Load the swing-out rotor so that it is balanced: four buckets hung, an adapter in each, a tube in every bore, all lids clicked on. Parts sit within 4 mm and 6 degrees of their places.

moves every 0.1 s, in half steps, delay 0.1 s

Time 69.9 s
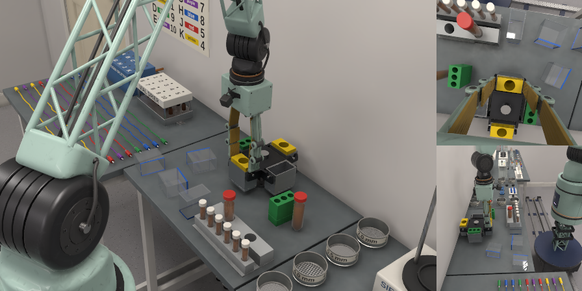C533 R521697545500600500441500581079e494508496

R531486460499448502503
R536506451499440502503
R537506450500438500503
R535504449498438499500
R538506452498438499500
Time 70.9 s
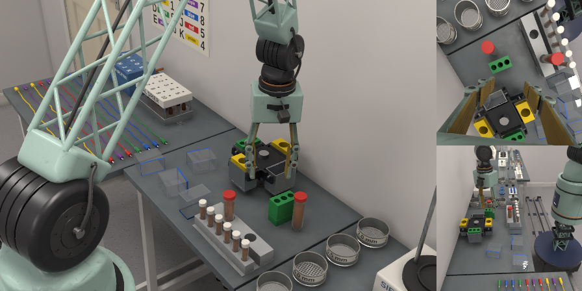C533 R538694523500600501400500492082e507503482

R535510453498440499500
R527526464498454499500
R517540477498470499500
R509532489499486497500
hold
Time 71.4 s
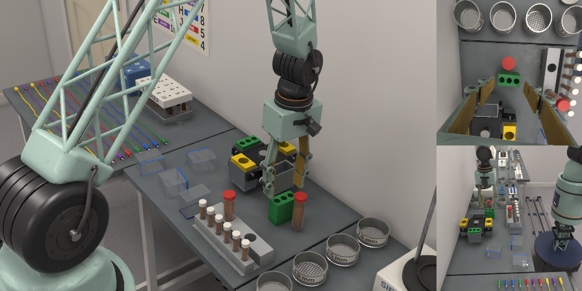C533 R546699513499600501414499449082e516506478

R500498500499500497500
R499500502
hold
hold
R500508500
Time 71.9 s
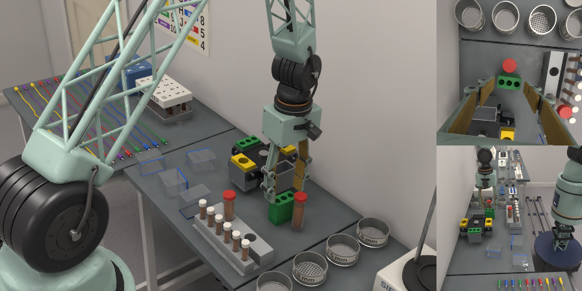C533 R546701512500600500415500447082e516507479

R499518502
R499524502
R500524500
R501516498
R500508500
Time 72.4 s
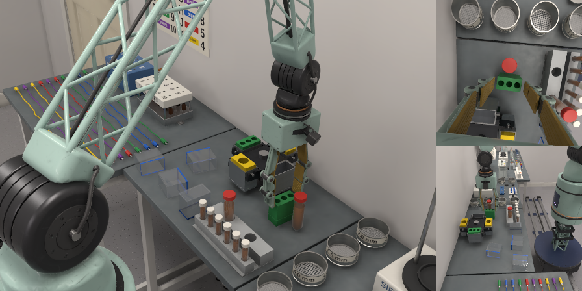C533 R546705512500600500415500447082e518510482

hold
R500500500
hold
R500500500498500499478
hold
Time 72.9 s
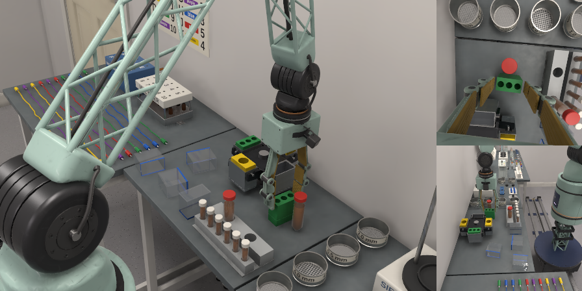C533 R546706512500600500415500447082e518511482

R500500500500500500500
hold
hold
hold
R500494500
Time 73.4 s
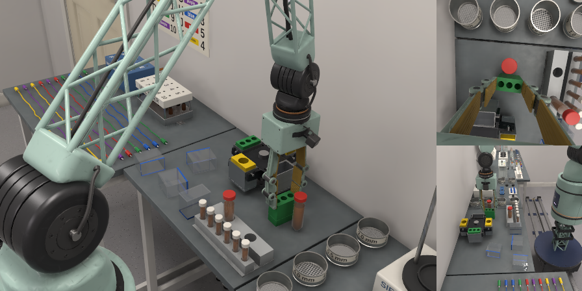C533 R546706512500600500415500448068e518511482

R500464500
R500430504
R500404516
R501400535
R503408561499496502500
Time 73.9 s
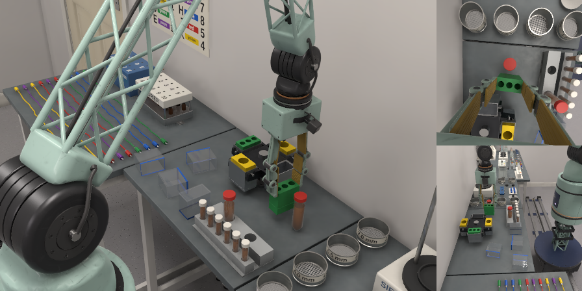C533 R546694513501600501415501448068e512502476

R505424583499494502500
R506448601500494500500
R505466603500494500500
R504506580
R502540549504496500500
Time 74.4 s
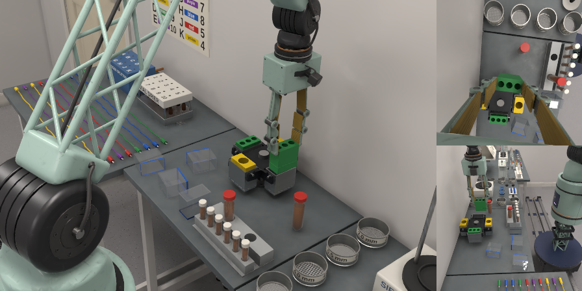C533 R547676534500600498417499444068e503498478

R502540522
hold
R499500497
hold
hold
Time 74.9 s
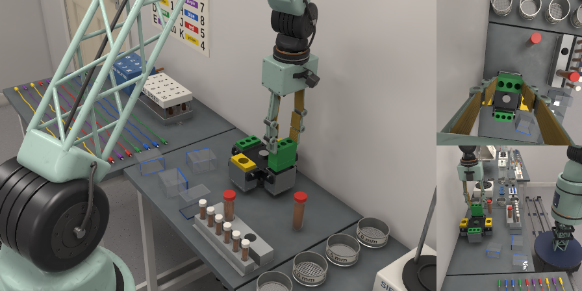C533 R547682540500600500418500443068e504503483

hold
R501508503498502499500
R501518503
R501532503
R500540500
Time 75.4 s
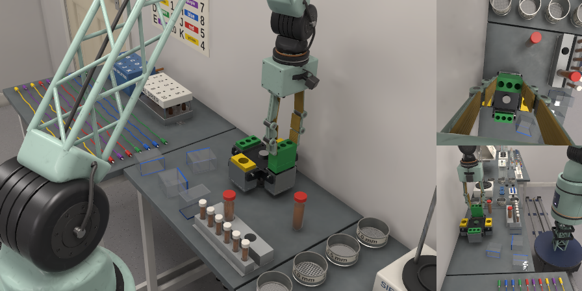C533 R547684541500600499418500443068e505504485

R500552500
R498560499
R500552500
R500540500
R500518500
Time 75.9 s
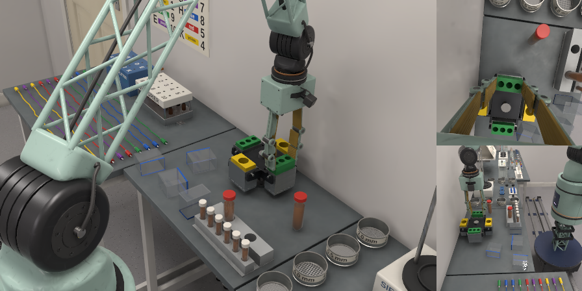C533 R547697541500600499418500443068e509512491

R498506499
hold
hold
R500502500500500500511
hold
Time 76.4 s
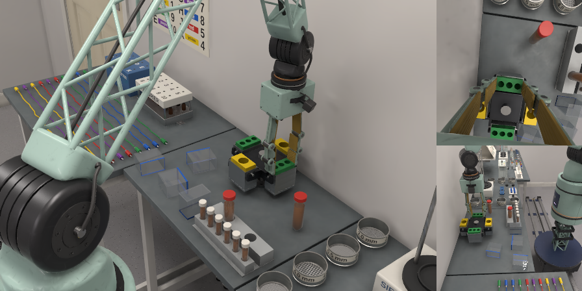C533 R547699541500600499418500443068e510514492

hold
hold
R501496498
R495468493500502500500
R487444482500504500500
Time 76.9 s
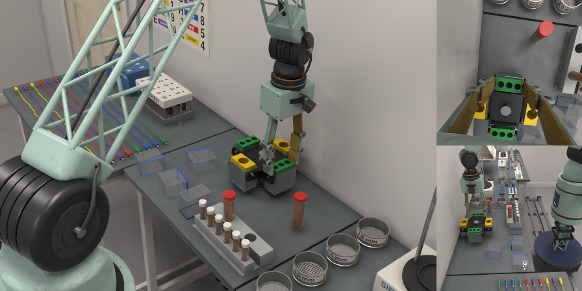C533 R547699541500600499418500443079e510514492

R469446453498510499500
R451468427496516500460
R439488411496518500460
R437492408496518500460
R437496408493520501463
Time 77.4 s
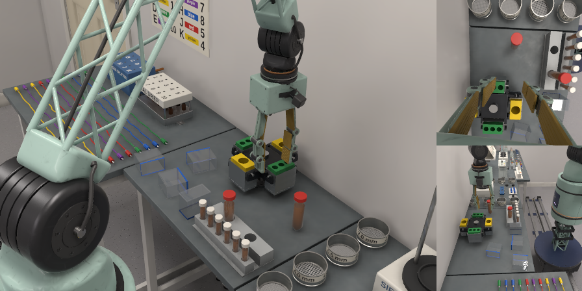C533 R538689527501600499412501452069e503502482

R437496408493520501500
R437498408493520501500
R437496408493518501500
R437496408493518501500
R437498408493520501500
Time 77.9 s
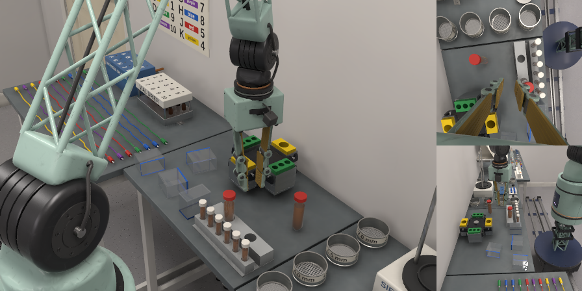C533 R522688503503600496405501468032e496493474

R440512410493520501500
R446526420495516502500
R466540447494510503500
R484544475495506502500
R497532494
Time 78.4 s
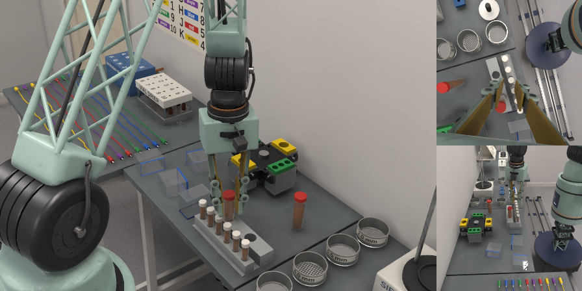C533 R508692482502600493402501482032e495491473

hold
hold
R500502500
hold
hold
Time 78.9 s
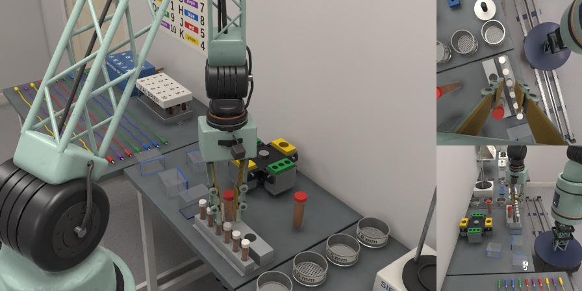C533 R508696481502600491401501483032e498495477

R500512500
R499522502
R499526502501500503500
R500518500
R501514498
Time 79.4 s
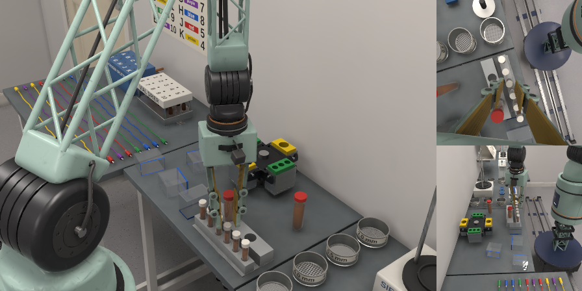C533 R508700482501600491401500483032e500498480

R499514502500500500480
R499508502
hold
hold
hold
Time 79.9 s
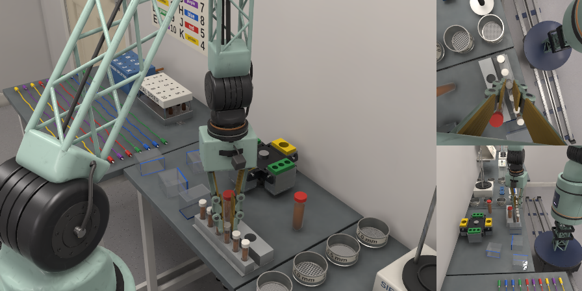C533 R508703482501600491401499483019e502501482

hold
R500498500
R501488498500500500490
R501478498
R500466500
R500460500
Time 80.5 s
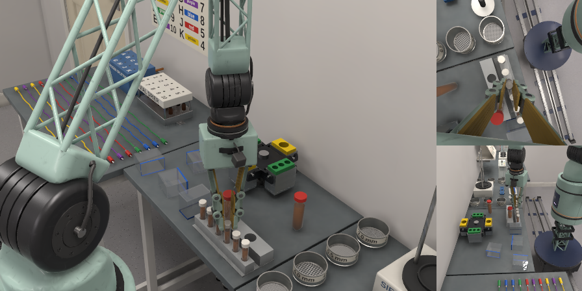C533 R508700481501600492401500483018e501498480

R500454500
R503436504
R505414507500504500500
R516410525500514500500
R537424553500528500500
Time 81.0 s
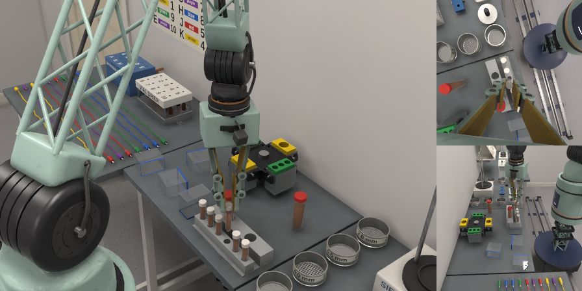C533 R509685482501600492401500484018e491486466

R556454577497540501500
R565478589497546501500
R571496594500548500500
R573500595501550498500
R573500595504550497500
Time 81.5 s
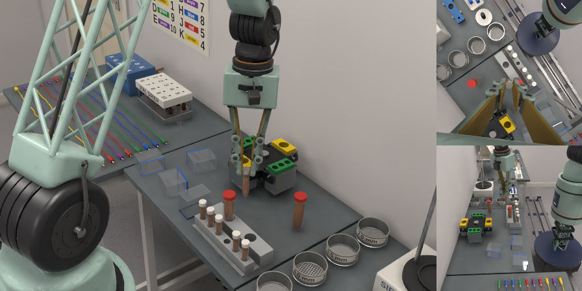C533 R521673501497599490402499518018e490485465

R571500594502550497500
R571500594502550497500
R570502596502550497500
R571502594505550496500
R571500594505550496500
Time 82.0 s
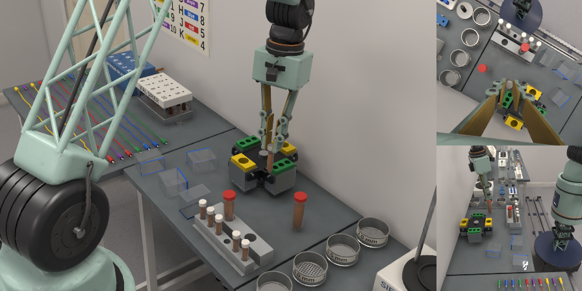C533 R539672526493599491419500559018e500496476

R561512580505544496500
R545532559504532497500
R525536532504518497500
R511520513
hold
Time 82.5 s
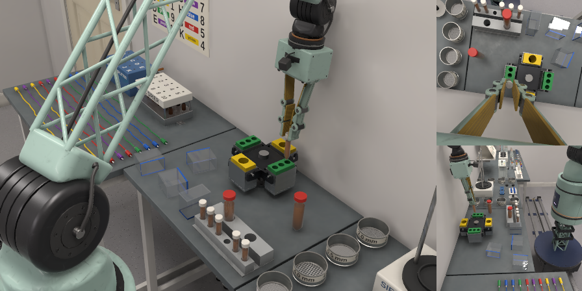C533 R552677544491599494442500582018e509507485

R501500498502500497500
hold
hold
R502506501
R502512501
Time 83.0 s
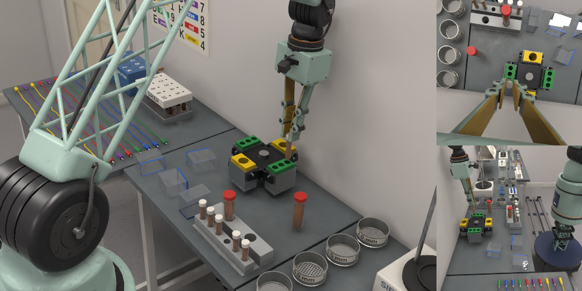C533 R552677544493600495443500582018e508506485

R500522500
R500528500
R500538500
R500548500
R500548500
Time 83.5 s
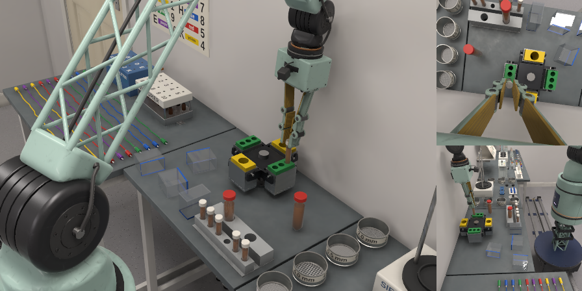C533 R552683544493600495443500582018e511510487

R500538500
R500522500
R500510500
hold
hold
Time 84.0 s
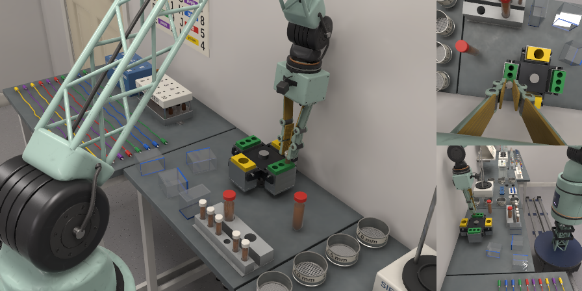C533 R552691544493600495443500582018e513515491

R500500500500502500512
hold
hold
hold
hold
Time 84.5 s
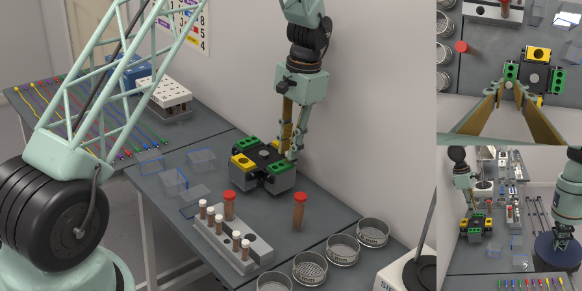C533 R552691544493600495444500583031e513514491

R499482497500498500500
R497452494500496500500
R484442471497486501500
R466460442495472502500
R451488420494462503500
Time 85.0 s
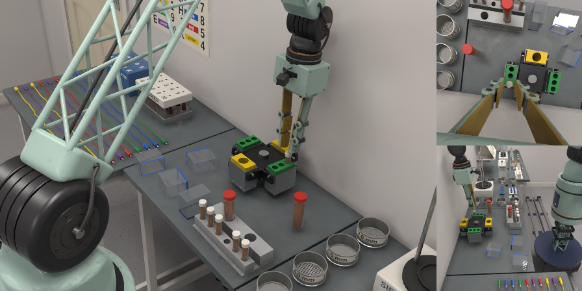C533 R551684542493600495440500580030e510509487

R447502411494458503500
R447510409492458502500
R447514409491458504500
R446514408491456504500
R446514408491456504500
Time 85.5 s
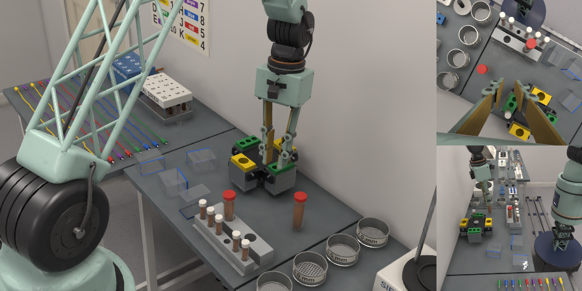C533 R538684520495599489416502554030e504500479

R445512410491456504500
R447512411489458503500
R447514409489458503500
R446514408491458504500
R447514409491458504500
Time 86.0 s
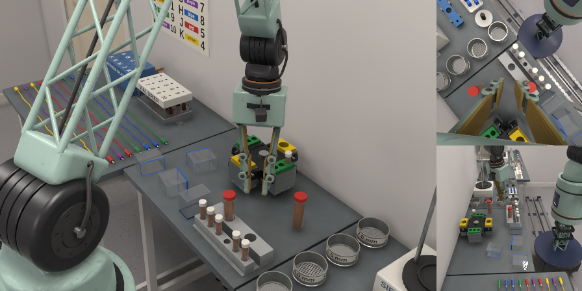C533 R525687496500598482402503517030e499495476

R449514410491458504500
R457526428491466504500
R472542452492478502500
R485540478495488502500
R496520491
